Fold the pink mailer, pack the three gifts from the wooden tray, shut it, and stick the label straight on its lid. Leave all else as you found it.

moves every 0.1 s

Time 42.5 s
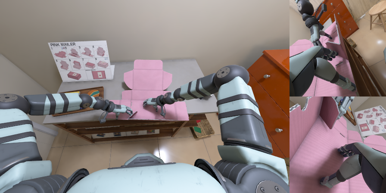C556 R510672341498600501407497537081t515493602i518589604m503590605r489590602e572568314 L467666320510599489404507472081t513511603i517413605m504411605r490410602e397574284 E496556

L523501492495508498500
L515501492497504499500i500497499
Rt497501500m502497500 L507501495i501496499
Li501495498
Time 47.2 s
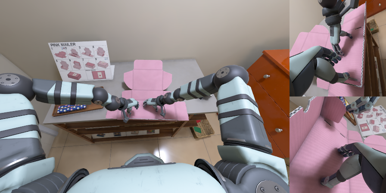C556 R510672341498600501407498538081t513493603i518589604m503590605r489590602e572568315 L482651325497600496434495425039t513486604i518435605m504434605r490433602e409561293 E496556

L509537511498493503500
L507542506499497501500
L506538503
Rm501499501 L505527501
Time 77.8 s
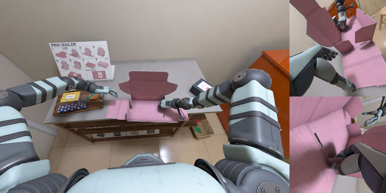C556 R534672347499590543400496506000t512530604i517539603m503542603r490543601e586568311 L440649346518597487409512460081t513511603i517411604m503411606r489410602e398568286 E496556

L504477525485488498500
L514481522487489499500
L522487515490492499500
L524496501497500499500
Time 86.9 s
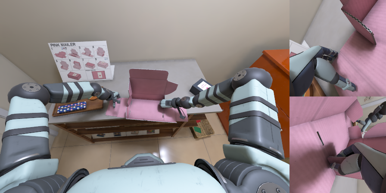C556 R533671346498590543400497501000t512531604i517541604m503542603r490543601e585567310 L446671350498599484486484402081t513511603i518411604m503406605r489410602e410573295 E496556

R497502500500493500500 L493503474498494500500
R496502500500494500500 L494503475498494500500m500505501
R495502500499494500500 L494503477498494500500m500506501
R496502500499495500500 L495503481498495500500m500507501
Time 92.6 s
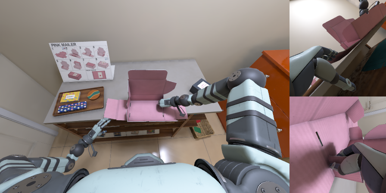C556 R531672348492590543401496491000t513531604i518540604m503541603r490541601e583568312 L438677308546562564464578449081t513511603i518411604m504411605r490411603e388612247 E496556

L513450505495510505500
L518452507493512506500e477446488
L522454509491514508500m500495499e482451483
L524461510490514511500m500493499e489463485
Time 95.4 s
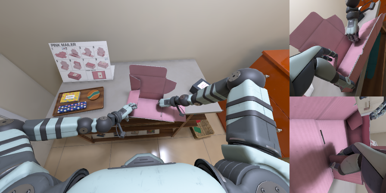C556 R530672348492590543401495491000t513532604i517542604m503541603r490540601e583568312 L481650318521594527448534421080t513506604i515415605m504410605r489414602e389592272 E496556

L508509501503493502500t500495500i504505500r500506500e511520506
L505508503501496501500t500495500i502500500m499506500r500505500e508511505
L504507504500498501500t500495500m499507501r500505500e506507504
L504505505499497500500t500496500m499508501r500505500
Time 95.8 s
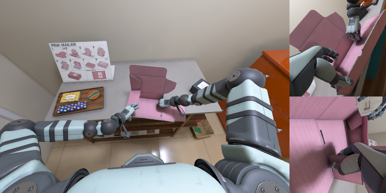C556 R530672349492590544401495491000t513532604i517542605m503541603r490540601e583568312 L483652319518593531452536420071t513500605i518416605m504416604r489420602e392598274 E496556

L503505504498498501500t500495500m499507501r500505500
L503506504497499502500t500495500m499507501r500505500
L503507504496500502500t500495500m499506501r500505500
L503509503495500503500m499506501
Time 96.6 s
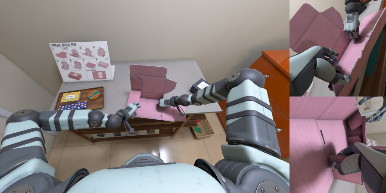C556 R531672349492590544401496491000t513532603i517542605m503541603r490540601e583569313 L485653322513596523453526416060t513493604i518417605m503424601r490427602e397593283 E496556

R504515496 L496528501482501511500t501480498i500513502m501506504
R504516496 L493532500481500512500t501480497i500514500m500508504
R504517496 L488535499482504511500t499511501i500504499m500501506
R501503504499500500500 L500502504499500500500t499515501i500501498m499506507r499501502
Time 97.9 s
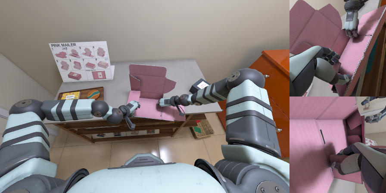C556 R530672350491589544401495491000t514533603i518542605m503542603r490541601e582569313 L485651324508599515452517414050t512492604i518429605m503431606r490429602e402586289 E496556

R501514501 Lm499498501
R501514501 Lm499498501
hold
hold
R501515501 L498504503498500501500t500503500i500497500m499495501r500497500
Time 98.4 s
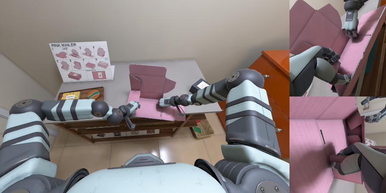C556 R530672350491589545401494491000t514532603i518542604m503541603r490541601e582569313 L485651324508599515452517414051t512492604i518429605m503430605r490429602e402587289 E496556

L498500504499501500500t500506500i500494500m500491500r500493500
L498499504500501499500t500510500i500491500m500486500r500490500
L497500503t500511500i500489500m500482499r500489500
L496500502501500499500t500512499m500488499r500490500
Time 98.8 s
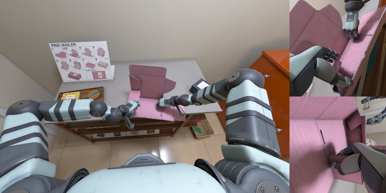C556 R530672350491589544401494491000t514532604i518541604m503541603r490540601e582569313 L484650324509598515451518415075t512503605i518418605m503414606r489418603e400586288 E496556

L496500502502501499500t500510499i500494500r500492500
L496500501502501498500i500495499m501499500r500494499
L496500502i500496499
L496501502501501499500
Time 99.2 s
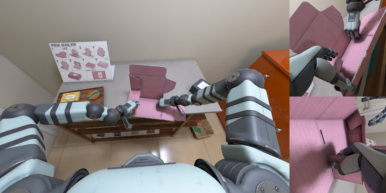C556 R530672350491589544401494491000t514532604i518541604m503541603r490540601e582569313 L483650324511598518450521416081t512510603i518412604m503410605r489411602e397587285 E496556

L496501502502501499500r500499500
L496501501502501498500i500499500
L496500502502501498500
L497500502502501499500
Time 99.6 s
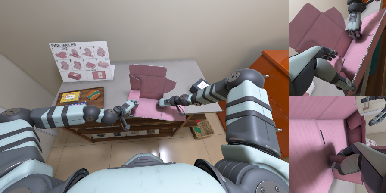C556 R530672350491589544401494491000t514532604i518541604m503541603r490540601e582569313 L481649324513597521449525417081t512511603i518410604m504411605r489410602e394588281 E496556

L497500502502501499500
L497500502502500499500
L496500501502500498500
Le497505493
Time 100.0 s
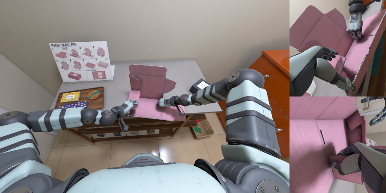C556 R530672350491589544401494491000t514532604i518541604m503541603r490540601e582569313 L480649324515596524450528418081t512511603i518411604m504411605r489410602e392589278 E496556

hold
hold
hold
hold
L500501502
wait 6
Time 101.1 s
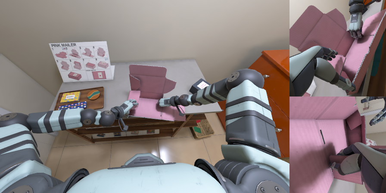C556 R530672350491589544401494491000t514532604i518541604m503541603r490540601e582569313 L480649324515596524449528418081t512511603i518411604m504411605r489410602e392590278 E496556

hold
hold
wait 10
L499505503504502497500
L497509504508502494500
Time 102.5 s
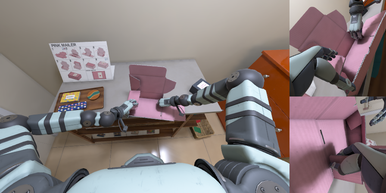C556 R530672350491589544401494491000t514532604i518541604m503541603r490540601e582569313 L480649324517595526449531420081t512511603i518411604m504411605r489410602e391591276 E496556

L494512504511502492500
L494511505511502492500
L494511506511501492500
L495510506511501493500t500497501i500502501m500502500r500503500
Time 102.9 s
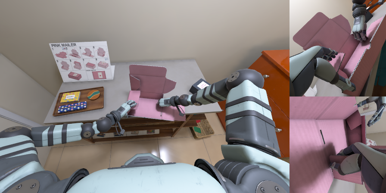C556 R530672350491589544401494491000t514532604i518541604m503541603r490540601e582569313 L478654326529587541452550428081t512511603i518411604m504411605r489410602e389600269 E496556

L497505506506502496500
L500501506500503500500t500496501i500504501m500501500r500502500
L501498508497503502500m500503500r500503500
L501498508496504503500t500492502m500501500r500504500
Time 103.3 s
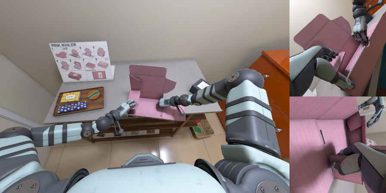C556 R530672350491589544401494491000t514532604i518541604m503541603r490540601e582569313 L478654328531586542450552431081t513508604i518415605m504412605r489413602e389600268 E496556

L501498507496504503500t500486502i500504501m500503500r500504500
L501498507496503504500t500484503i500505502m500503501
L502498506496502504500t500480502i499509503m500505501
L502498506496502503500t500486501i500506501m500503500
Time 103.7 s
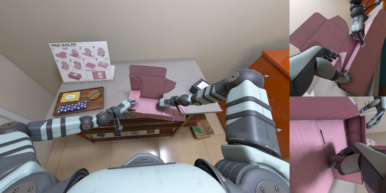C556 R530672350491589544401494491000t514532604i518541604m503541603r490540601e582569313 L478653330528590535444544430060t513492607i517421607m504417606r490417602e389596271 E496556

L503498505496502503500t500487500i500506501m500502500
L503498505496501503500t500495500i500501500
L503500504496500503500t499500499i500497499r500501500e503496506
L503501504496500503500t499500499r500502500e504498506
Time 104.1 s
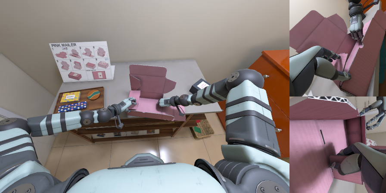C556 R530672350491589544401494491000t514532604i518541604m503541603r490540601e582569313 L479653331525592530441539429054t514489607i517427608m504418606r490417602e390593274 E496556

L503501504496500504500
L503501504496500503500i500496499r500502500
L502501503497500502500t500497499i500497499m500502499r500502500
Lt499503499i500493498m500500499
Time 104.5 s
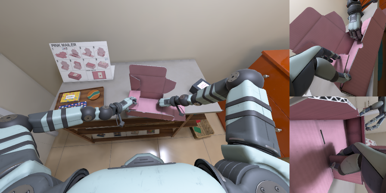C556 R530672350491589544401494491000t514532604i518541604m503541603r490540601e582569313 L479653331521594525440533427055t514491606i517427608m504419606r490420602e391591277 E496556

Li501494498r500502500
Lt499501499i501495498m500501500r500503500
Li501497498r500503500
Lt500498500i500498498r500503500
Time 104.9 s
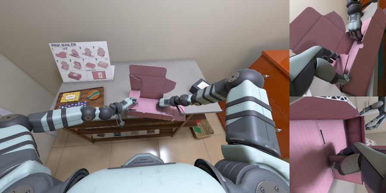C556 R530672350491589544401494491000t514532604i518541604m503541603r490540601e582569313 L479653331521594525440533427058t513493605i518424608m504420605r490423602e391591277 E496556

L500502502t500497500i500500498m500502500r500503500
L500503502t500496500i500501499m500503500r500503500
Lt499496500i500502500m500503500r500503500
Lt499495500i500503500m500503500r500503500
Lm500503500r500503500
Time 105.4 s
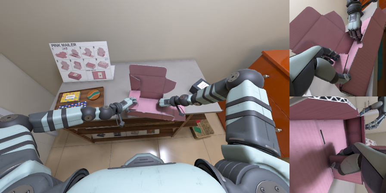C556 R530672350491589544401494491000t514532604i518541604m503541603r490540601e582569313 L479653332521594525440533427054t513491605i517425606m504424605r490427602e391591277 E496556

Li500503500
L500503503498500502500t500495500i500503500m500503500r500502500
L501505503496501504500t500495499i500504500r500502500
L502508503494501506500t500495499
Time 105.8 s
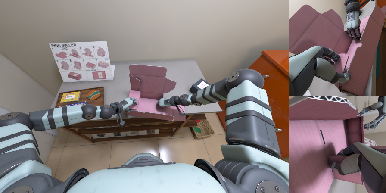C556 R530672350491589544401494491000t514532604i518541604m503541603r490540601e582569313 L479654332518596522438528427050t514489605i517427606m504426605r490429602e392590278 E496556

L502511503493500506500t499494499i500504500m500502500r500502500
L501513504491500508500t499492500i500505500m500503500r500503500
L500514504489500510500t499491499i500505499m500504499r500503500
L498513504488500511500t499493500i500503500m500504500r500503500
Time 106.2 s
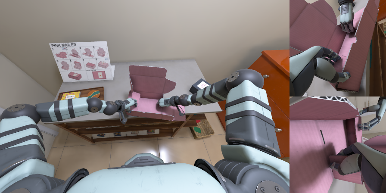C556 R530672350491589545401494491000t514532604i518541604m503541603r490540601e582569313 L479658332507599509436511424042t515486604i517433605m504429605r490431602e397587285 E496556

L496513505488500510500t498496500i500500499
L493512505489502509500t498498500i500498500m500500501
L488511505492507507500t497503500i500496500m500498500r500499500
L486509504496512504500t497505500i500497500m500499500
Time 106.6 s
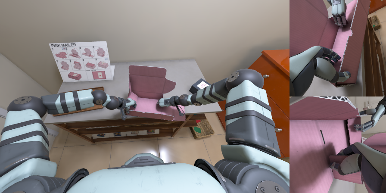C556 R529672350491589544401494491000t514532604i518541604m503541603r490540601e582569313 L475662332496600496431495428045t516487605i517431605m504429605r490431602e402583290 E496556

L485506504498517502500t496509500i500495500m500496500r500494500e494501495
L487503505499519501500t497510500i500495500m500496500r499493500e495499496
L489502508500519501500t497509499r498493500
L491503511500519500500t497504499i500499500m499500500r498498501
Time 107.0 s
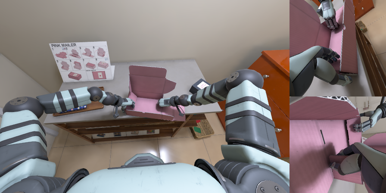C556 R530672350491589544401494491000t514532604i518541604m503541603r490540601e582570313 L471662333494600497415494448060t512498604i517426605m504426605r490422602e401583289 E496556

L494503514499520500500t499499500i500501500m500501500r498502501
L495503512499516500500t500497500r498504501
Lt501497500r499504500
Lt501498500r499504500
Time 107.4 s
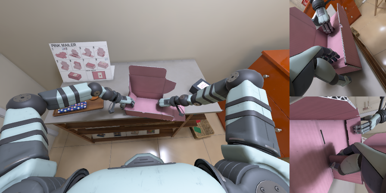C556 R530672350491589544401494491000t514532604i518541604m503541603r490540601e582569313 L469663336495600498407494464056t512495604i517427605m504426605r489423602e403581291 E496556

Lr499505500
hold
L499503505503502501500t500498500i500501500r500501500
L499504508509506501500t500492500i500504500m500502500r500501500
L499504511513509501500t500492500r500501500
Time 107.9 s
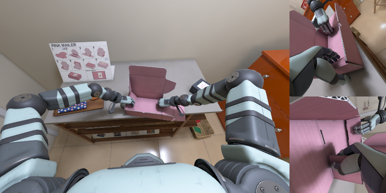C556 R530672350491589544401494491000t514532604i518541604m503541603r490540601e582569313 L469663338494600506405496469051t513491604i517429605m504427605r490424602e403581291 E496556

L499505511514510501500t500492500i500504500m500503500
L500505511514511501500t500494500i500504500m499505500
L500505510514511501500i500504500m499506500r500501500e496507496
L499505510514511501500t500496500i500505500r500501500
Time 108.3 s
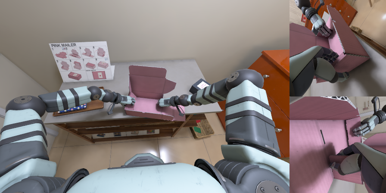C556 R530672350491589544401494491000t514532604i518541604m503541603r490540601e582569313 L470664342494597524402499483042t513485604i518432605m503430605r489425602e402583290 E496556

L499505510514510501500t500496500i500505500m500505500
L499505511514510501500t500496499i500505499m500505499r500501500
L499505511515510501500t500496499i500506499r500501500
L499506511515510501500t500497499m500504499r500501500
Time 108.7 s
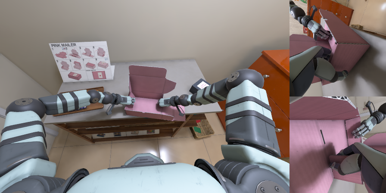C556 R530672350491589544401494491000t514532604i518541604m503541603r490540601e582569313 L469666347499588547400499499032t513480604i518435605m503435605r490426602e401584289 E496556

L499506511514511501500t500498500i500505500m500503500r500501500
L499505509511509500500t500498500i499505500r500501500
Lt500496500i499506500m500502500r500501500
Lt500495499i499507499m500503500r500502500
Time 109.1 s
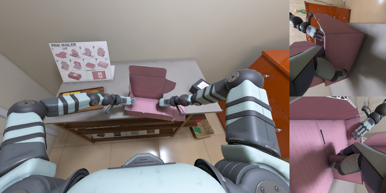C556 R530672350491589544401494491000t514532604i518541604m503541603r490540601e582569313 L470667350503582557400498509027t513477604i517438605m503438605r490427602e401586288 E496556

Lt501494499i500507499m500503500
Lt501494499i500508499m500504500r500502500
L499500502t501494499i500509499r500502500
L499499502t500494498i500510498m500504499r500502500
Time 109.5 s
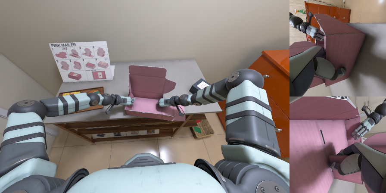C556 R530672350491589544401494491000t514532604i518541604m503541603r490540601e582569313 L470666350504582557400498509019t514471603i518439605m503441605r490429602e401586288 E496556

Lt500493498i500511498m500505499r500502500
L498499502t500492498i499511498m500505499r500502500
L499498502t500491497i499512497m500505499r500503500
Lt501490497i499513497m500506499
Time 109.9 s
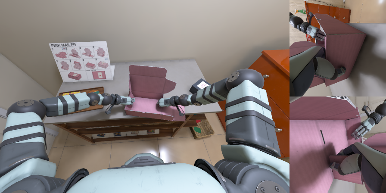C556 R530672350491589544401494491000t514532604i518541604m503541603r490540601e582569313 L470666349503582557400498509016t513470603i518441605m503442605r490432602e401586288 E496556

L499498502t501488496i499514497r500503500
Lt501487495i499514496m500507498r500503500
Lt501486494i499515496r500503500
Lt501484494i500515496m501508498r500503500
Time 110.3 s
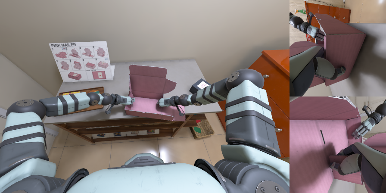C556 R530672350491589544401494491000t514531604i518541604m503541603r490540601e582569313 L470666349503582557400498509013t513469602i517443605m503444605r490435602e401586288 E496556

Lt502484493i500515496r500503500
Lt502483493i500515496r500504499
Lt502481492i499516495m500508497r500504499
Lt502481491i499516495m500508497
